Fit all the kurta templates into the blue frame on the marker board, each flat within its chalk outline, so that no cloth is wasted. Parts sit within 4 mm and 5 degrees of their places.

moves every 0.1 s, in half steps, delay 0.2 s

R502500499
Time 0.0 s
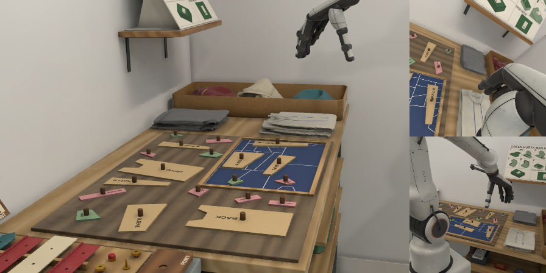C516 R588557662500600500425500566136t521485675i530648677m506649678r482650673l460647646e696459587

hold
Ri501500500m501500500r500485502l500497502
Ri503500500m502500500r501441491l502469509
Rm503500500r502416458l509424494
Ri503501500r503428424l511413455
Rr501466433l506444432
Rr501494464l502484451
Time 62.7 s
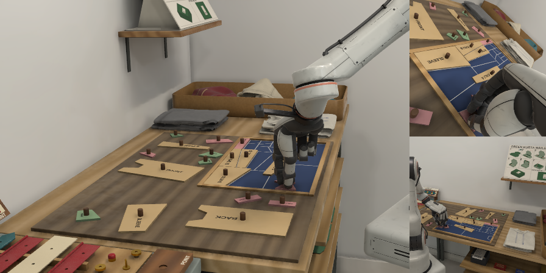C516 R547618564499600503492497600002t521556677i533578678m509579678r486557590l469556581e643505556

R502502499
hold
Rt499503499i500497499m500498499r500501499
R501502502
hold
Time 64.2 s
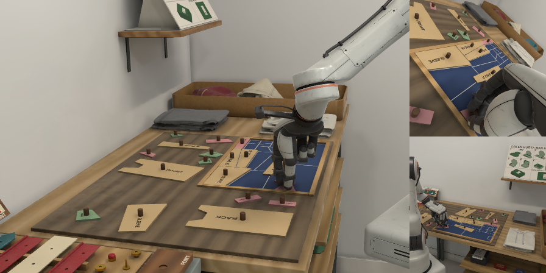C516 R547619564498600503492497600008t521553676i534582678m509583678r486558589l469556581e643505556

Rt500494501r500499502l501500502
R501498502r500499502
R502496501
R502490499t500500501
R500482500t500504500
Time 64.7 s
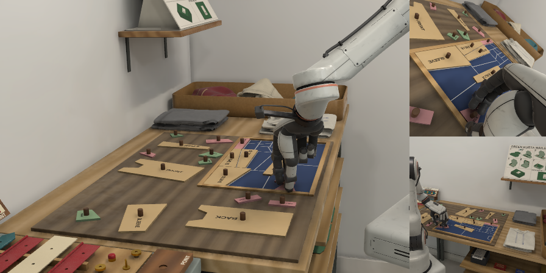C516 R547619564498600503492497600024t521542677i534588678m509587678r486557593l470556584e643505556

R501474502t500505500
R500468494
R491468457498498499500
R481476418497496497500
R475494397497496497500
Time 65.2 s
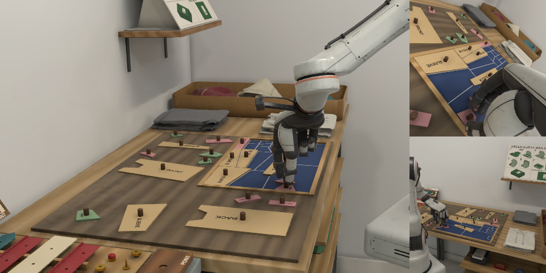C516 R547613563498600503492497600021t521545677i534587678m509587678r486557594l470556584e645505557

R477512403495496497500
R486514438496496499500
hold
R500500500
R501500502
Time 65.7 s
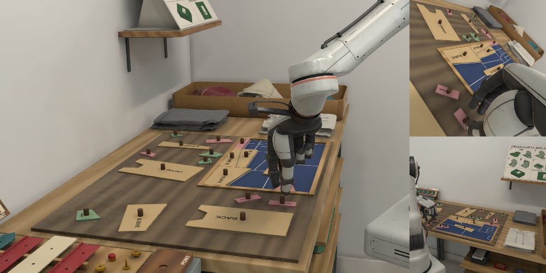C516 R542612541500600502489499599021t521546677i534587678m509587678r486557594l470556584e635505552

hold
hold
R502506501
R502514501
R500522500
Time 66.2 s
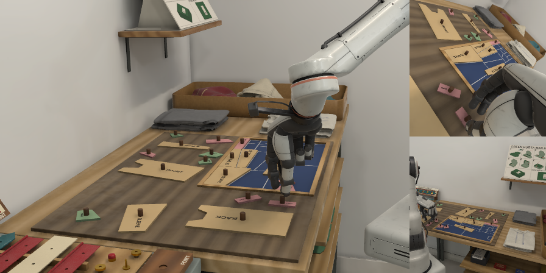C516 R542613541500600500488500599021t521546677i534588678m509587678r486557594l470556584e635505552

R500524500
R501520502
R501512502
hold
hold
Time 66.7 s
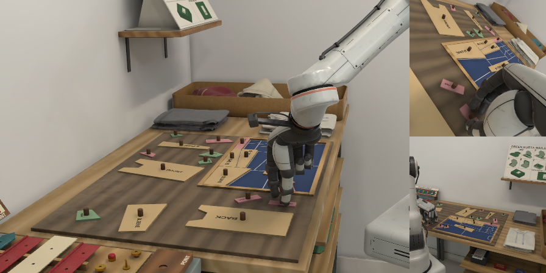C516 R542618541500600500488500599021t521546677i534588678m509587678r486557594l470556584e633506551

R502500501
hold
Rt500504500i500497500m500497500
Rt500506500i500495500m500495500
Ri500495500
Rt500506500i500494500m500495500
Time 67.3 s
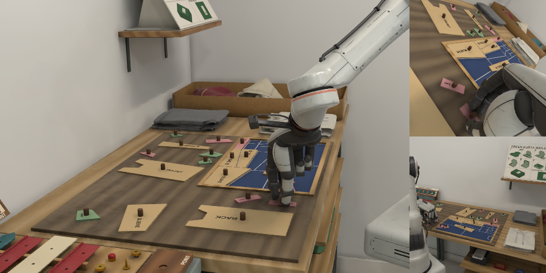C516 R542619541500600500488500599019t521546677i534587678m509587678r486557594l470556584e632506551

Rt500505500i500494500m500495500
Rt500505500i500494500m500495500
Rt500506500i500494500m500495500
Rt500501500i499499500m500495500
Rt500504498i499498499m500499499r500500499
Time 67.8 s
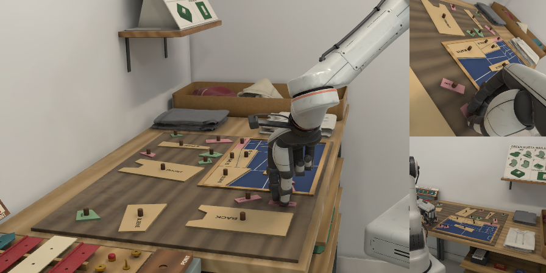C516 R542619541500600500488500599003t521554677i534579679m509579678r486557594l470556584e632506551

Rr500501497l500500498
R501496502r500501496l500500497
R501480502
R501464504
R502454516500494500500
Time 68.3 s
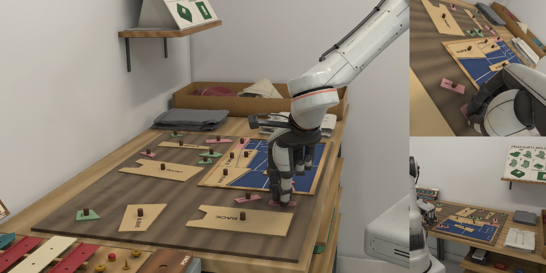C516 R542619541500600500488500599001t521555677i534578679m509578678r486558591l470556583e632506551

R500456533500486500500r500500499l501501499
R501468566500476500500
R503482597500466500500
R503490615500460500500
R504496619502458501500
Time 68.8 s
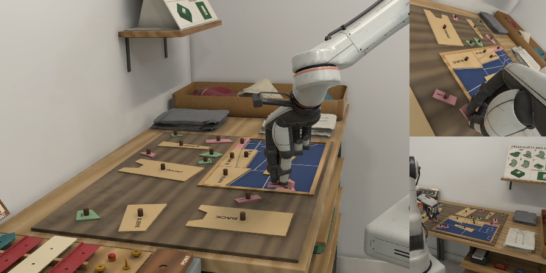C516 R542609549500600500478500598001t521556677i534578679m509578678r486558589l470557581e642505556

R508498616503458503500
R510498609503462503500
R510498603503466503500
R511500596502466501500
R511500590502468501500
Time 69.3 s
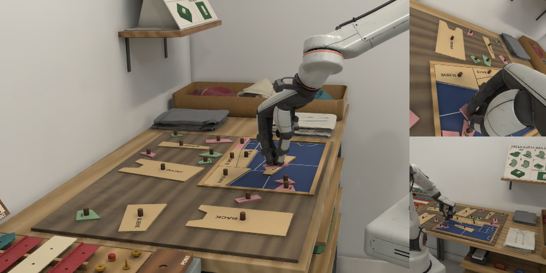C516 R543608579501600498443502582001t521556677i534578679m509578678r486558589l470557581e662508556

R511498580505474503500
R512498569505478503500
R512498563503480503500
R512498563501480502500
R512498561502480501500
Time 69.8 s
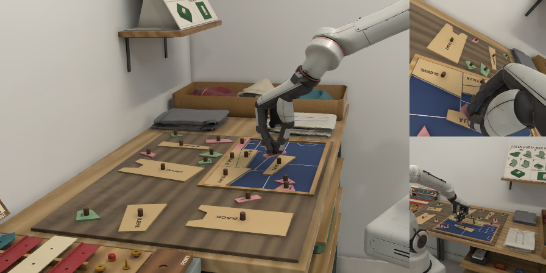C516 R545608601501600499423501563001t521556677i534578679m509578678r486558589l470557581e663508546

R512500561502478501500
R513500559502478499500
R514500560502478499500
R516500562502478501500
R518500568501476502500
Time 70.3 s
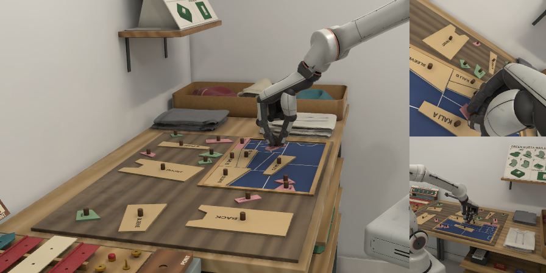C516 R548608617500600499412501547001t521556677i534578679m509578678r486558589l470557581e654507545

R519498574501472502500
R522502583502466499500
R527506594502462499500
R528510598502460499500
R528514598502460499500
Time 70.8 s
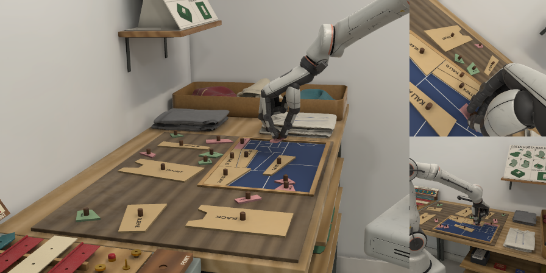C516 R552608636500600500403500523001t521556677i534578679m509578678r486558589l470557581e641505556

R522514575499468498500
R516512552499478498500
R509504525502490499500
hold
R501498498502500499500
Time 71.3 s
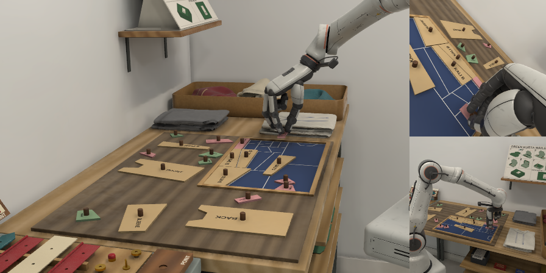C516 R558611658500600499400500491001t521556677i534578679m509578678r486558589l470557581e631509579

hold
hold
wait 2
R501496498
hold
R499498498
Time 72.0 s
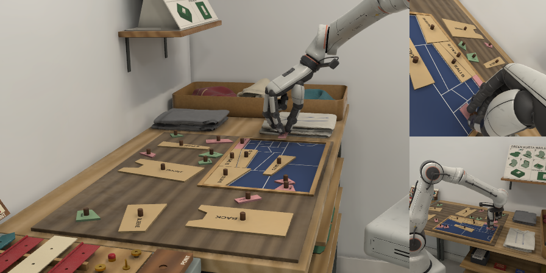C516 R558611659500600500401500490001t521556677i534578679m509578678r486558589l470557581e631509580

hold
hold
R502508499496502501500
R504520499494504502500
R504524499
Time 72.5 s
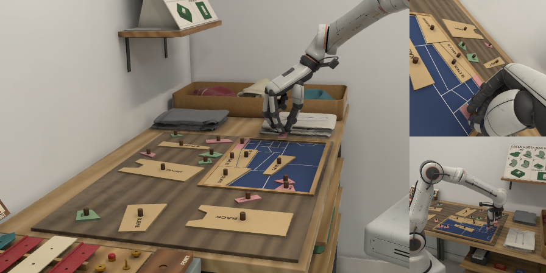C516 R558611659500600500400500490001t521556677i534578679m509578678r486558589l470557581e631509580

R502522499499502502500
R500516500
R501514498
R501508498
R502506499
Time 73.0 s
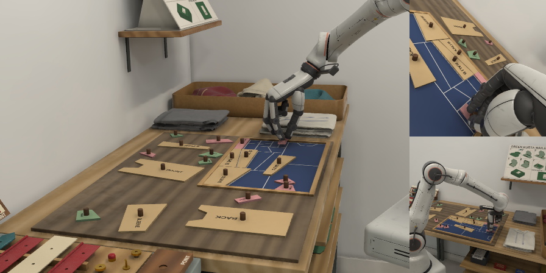C516 R558617659499600497400498492001t521556677i534578679m509578678r486558589l470557581e630510583

hold
R502502501
R502502501
R500504500
hold
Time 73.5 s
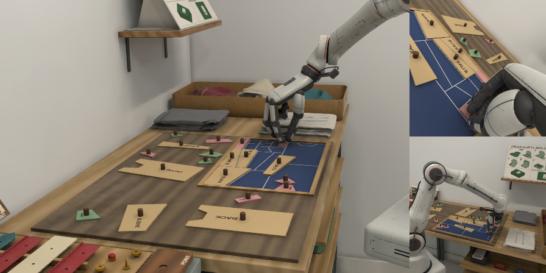C516 R558619659498600497400498492001t521556677i534578679m509578678r486558589l470557581e630510583

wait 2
Rt500501500
R502498499t500501500i500499500
Rt500499500i500501500m500501500
Rt500498500i500502500m500502500
Rt500497500i500503500m500503500
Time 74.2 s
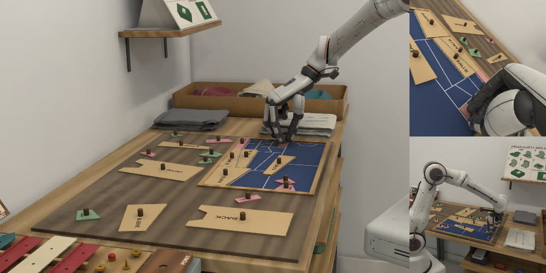C516 R558619659498600497400498492002t521555677i534578679m509578678r486558589l470557581e630510584

Rt500497500i500504500m500504500
Rt500493500i500509500m500509500r500500502l500499502
Ri500507500m500506501r500500503
Rt501495500l500500502
Rm500501500r500500503l500500502
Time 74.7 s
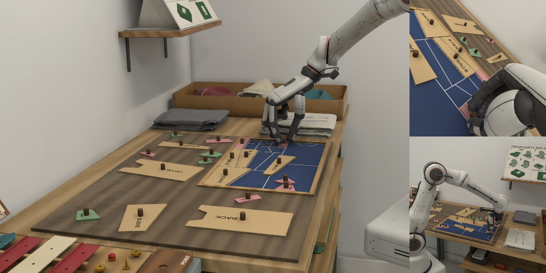C516 R558619659498600497400498492015t521549677i534585678m509585677r486558590l470556582e630510584

hold
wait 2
R499496498
R501490498
R502484499
R502478499
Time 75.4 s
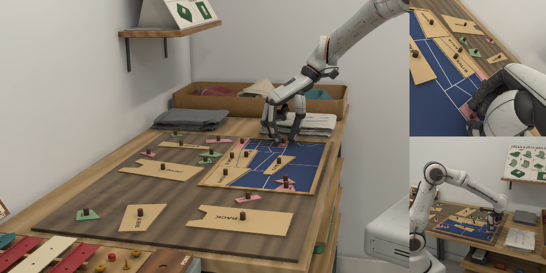C516 R558619659498600497400498492020t521546677i534587679m509587678r486558594l469556584e630510583

R499470498
R497464490500498500500
R493462475500494500500
R484468446502490499500
R473478414503484497500
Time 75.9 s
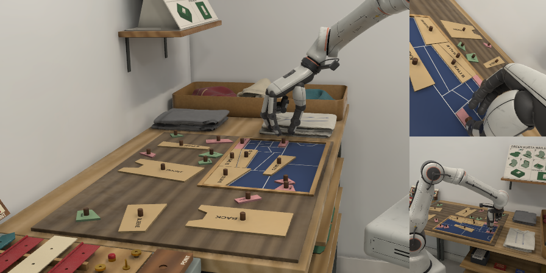C516 R558612658498600498400498491020t521546677i534587679m509587678r486558594l469556584e631509581

R465488391503478497500
R463496382502476499500
R462498380500476500500
R463498382498476501500
R460498380498474501500
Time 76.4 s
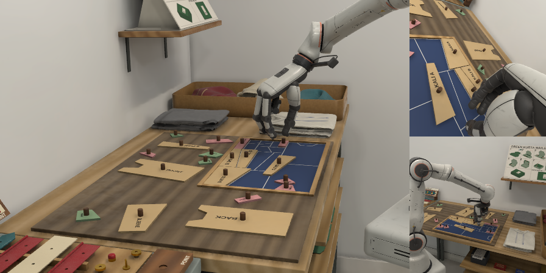C516 R550608633500600501403500474020t521546677i534587679m509587678r486558594l470556584e634506567

R461500382498476501500
R460500378496476501500
R462500380496476501500
R463498382497476503500
R462498380497476503500
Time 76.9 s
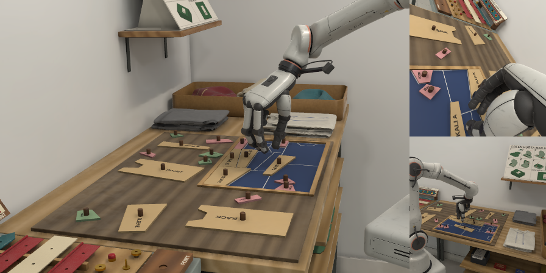C516 R540608601501600501412501453020t521546677i534587679m509587678r486558594l470556584e639505558

R460500380496476501500
R461506382496476501500
R461512384497476503500
R464516385497476503500
R468518403497480503500
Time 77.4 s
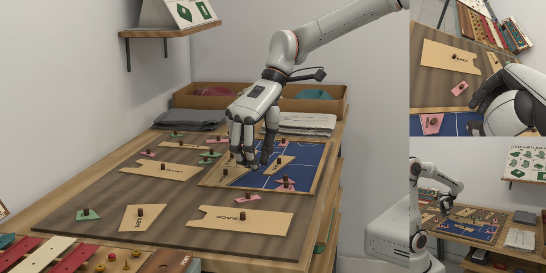C516 R529609568501600501425502434020t521546677i534587679m509587678r486558594l470556584e639505557

R479514435497488503500
R491508465496494501500
R497502488
hold
R501500502499500502500
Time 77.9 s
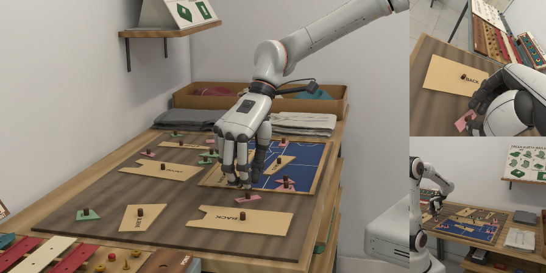C516 R524612550501600501434502425020t521546677i534587679m509587678r486558594l470556584e634505557

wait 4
R502498501
hold
hold
R502506501
R503514503
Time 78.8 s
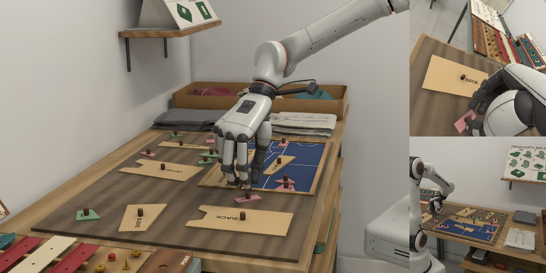C516 R523612550500600500434500425020t521546677i534587679m509587678r486558594l470556584e634505557

R502522501
R501524502
R501520502
R502512501
R502504499
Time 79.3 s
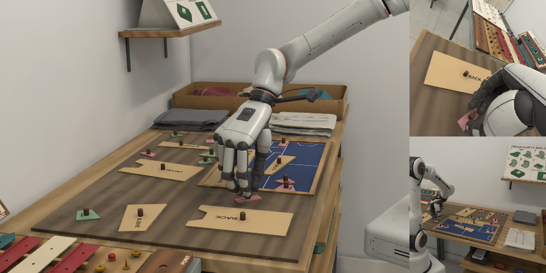C516 R523617550500600500434500425020t521546677i534587679m509587678r486558594l470556584e632506558

hold
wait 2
R502500501t500506500i499493499m500495500
hold
Rt500506500i500494500m500495500
Rt500505500i500496500m500495500
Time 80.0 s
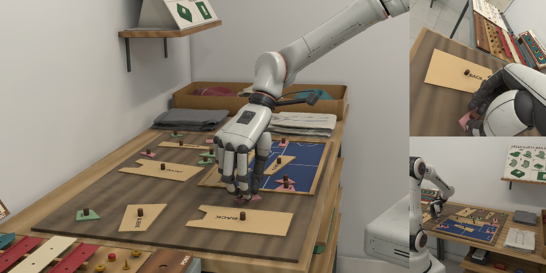C516 R523619550500600500434500425015t522548677i534584678m509585678r486558594l470556584e631506558

Rt500505500i500496500m500495500
Rt500505500i500494500m500495500
Rt500500499i500495500m500495500
Rt500503498i500499499m500499499
R502488501r499500498l501500498
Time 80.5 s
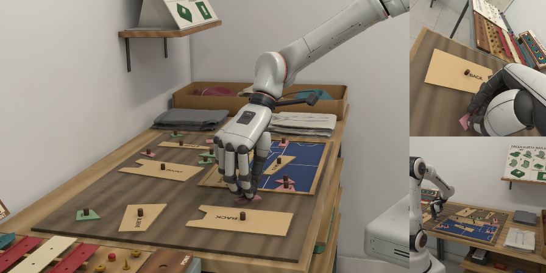C516 R523619550500600500434500425002t522554677i534577679m509578678r486558594l470556584e631506558

R502472501t500505499r499500496l501500497
R504458507500504500500
R506452517500510500500
R512458538498522501500
R519472563498536501500
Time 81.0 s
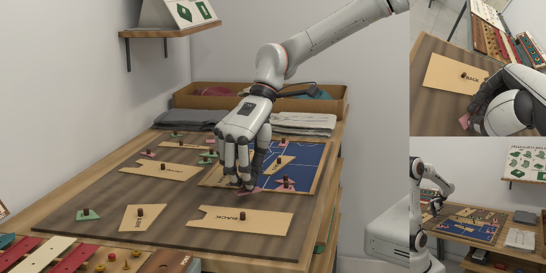C516 R524613551500600501432500426002t522555676i534578678m509579678r486557590l470556581e633505557

R523488581500546500500
R525496587502550499500
R525500588502552499500
R525500588502552499500
R526500590502552499500
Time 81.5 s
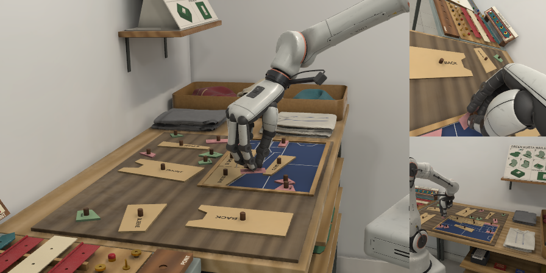C516 R529608570499600499410499457002t522555676i534578678m509579678r486557590l470556581e645505554

R524500591502552499500
R523500589503552497500
R526498590503552497500
R525498588504552499500
R525500588504552499500
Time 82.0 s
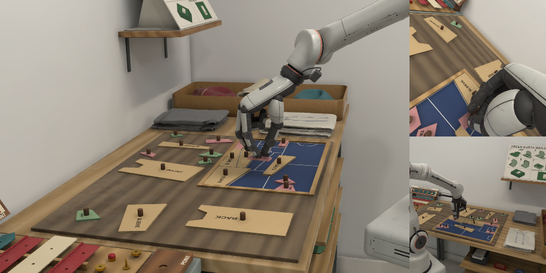C516 R535608594500600498400500505002t522555676i534578678m509579678r486557590l470556581e651506550

R523500587504552499500t500501500r500501498l500500499
R524500591504552499500
R524500591504552499500
R524500591504552499500
R523500589504552499500
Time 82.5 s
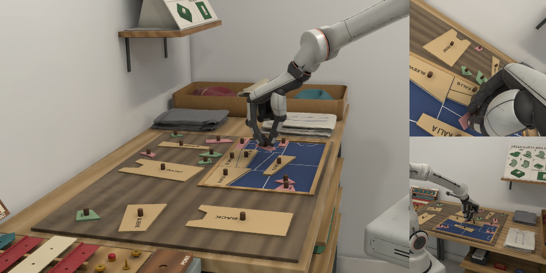C516 R541608618499600498414500551002t522555677i534578678m509579678r486558588l469556580e651506549

R523498589503552497500
R525500588503552497500
R524504593504554499500
R524508591504552499500
R522512585503550497500
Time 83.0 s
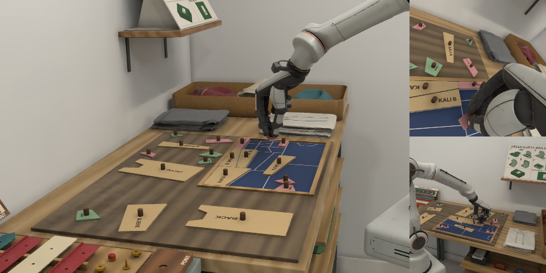C516 R547608642499600498448501586002t522555677i534578678m509579678r486558588l469556580e644505554

R519514572503542497500
R513512548503528497500
R509506527504516499500
R503502510
hold
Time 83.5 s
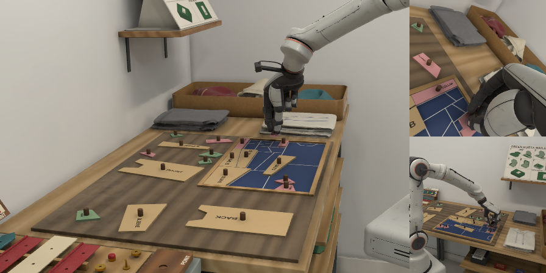C516 R552611660499600499482501598002t522555677i534578678m509579678r486558588l469556580e633506563

R500500500501500498500
hold
hold
R501508496500496500500
R500518494500492500500
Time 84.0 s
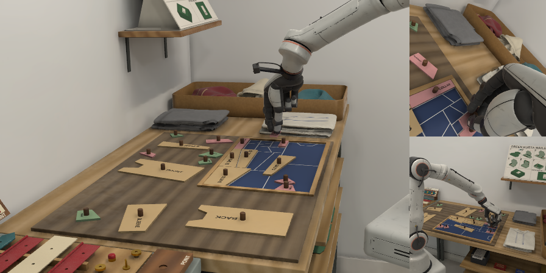C516 R552611661500600500484500599002t522555677i534578678m509579678r486558588l469556580e632506564

R501524496
R501522498501496502500
R499518498t501502499
R501512498
R502508499
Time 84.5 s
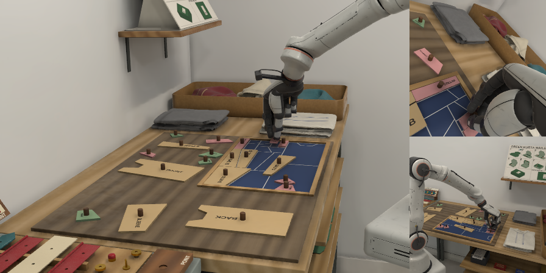C516 R552616660500600500479500598002t522555677i534578678m509579678r486558588l469556580e632506565

R502506499500500500500
R502504501
R504502501500498500500
R504502501
R502502499
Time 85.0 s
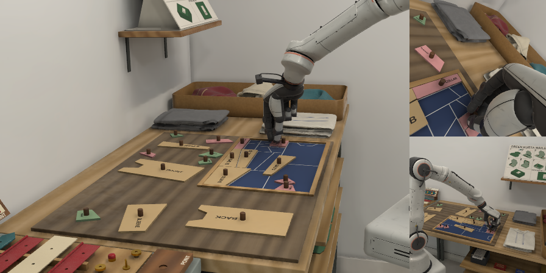C516 R552619660500600500479500598002t522555676i534578678m509579678r486558588l469556580e631506566

R500502500
hold
R502500499
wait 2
Rt500501500
Rt500499500i500501500m500501500
R502498499t500498500i500502500m500502500
Rt500497500i500503500m500503500
Rt500497500i500503500m500503500
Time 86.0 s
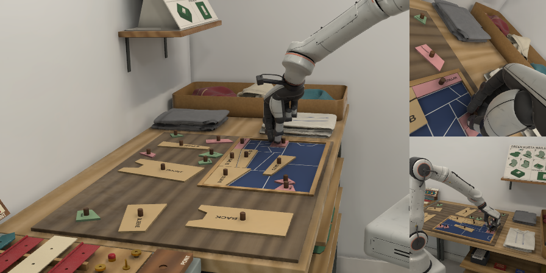C516 R552619660500600500478500598003t522554676i534578678m509579677r486558588l469556580e631506566

Rt500494500i500506500m500506500r500500501l500500501
Rt500494500i500506500r500500503l500500502
Rm500504500
Rr500500503l501500502
Rt499499500r500500502l501500502
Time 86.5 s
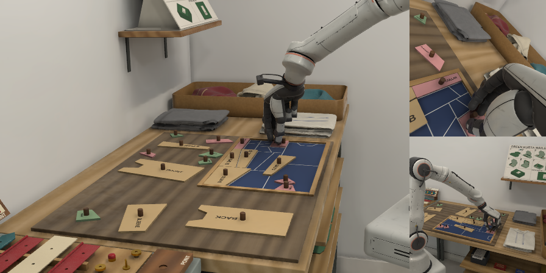C516 R552619660500600500478500598017t522547676i534586678m509586677r486558590l469556582e631506566

R500496500r500499502
R500494500r500499502l501500502
R502488499
R502482499
R502474499
R498470501500498500500
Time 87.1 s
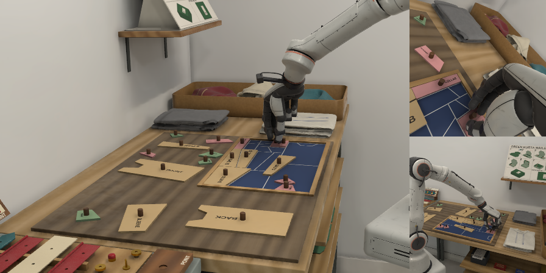C516 R552618660500600500478500598019t521546676i534587678m509587677r486557594l470556585e631506565

R487466505500494500500
R470466512500486500500
R440476524500472500500
R413486537500458500500
R396494544500450500500
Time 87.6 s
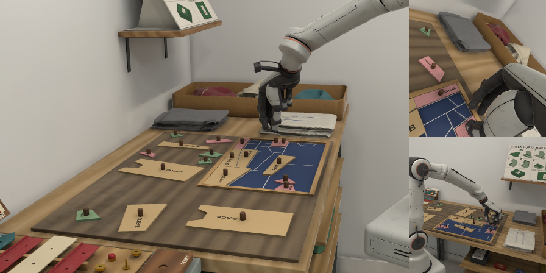C516 R547610662500600500471500596019t521546676i534587678m509587677r486557594l470556585e632506565

R394496546501450502500
R396498546501450502500
R400498543499452504500
R394500544500452506500
R392500545502450506500
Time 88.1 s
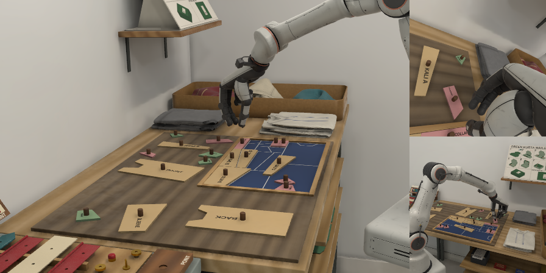C516 R520609673502600500432502573019t521546676i534587678m509587677r486557594l470556585e617512580

R398502543502452508500
R405504539503454510500
R430504531503466512500
R454504520503478512500
R478500510503490510500
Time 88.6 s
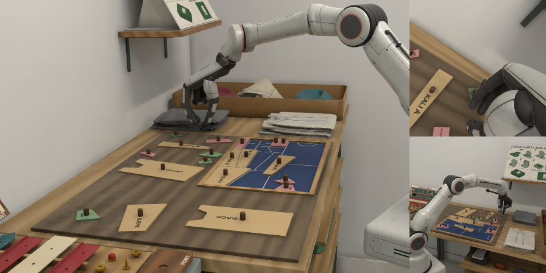C516 R492610684500600501407499537019t521546676i534587678m509587677r486557594l470556585e598531601

hold
hold
hold
R502498501500500500500t501504500i497506500m497506500
Rt505528492i497509500m497509499
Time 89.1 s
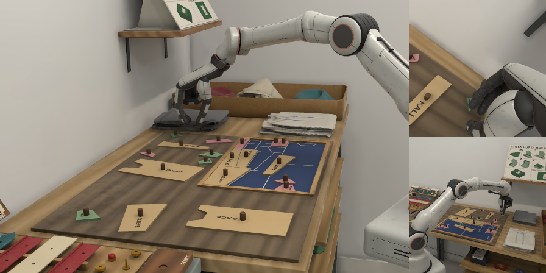C516 R487610686495600502405495530019t521546676i534587678m509587677r486557594l470556585e595537605

R502498499t507537484i497517503m498512502
Rt507536482i497517502m500516504
Rt507531480i498517502m500516504
Rt505523484i498517501m500517503
Ri500517500m500517502
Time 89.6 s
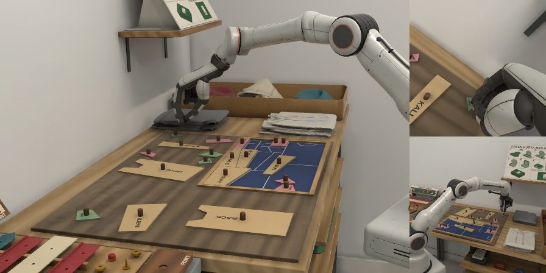C516 R487610686495600502405495530000t529585660i530606680m506603680r486557594l470556585e595537605

Ri500516499m500516501
Ri500513499m500514500
Rm500513499
Ri500505500m500512498
Ri500505500m500512498
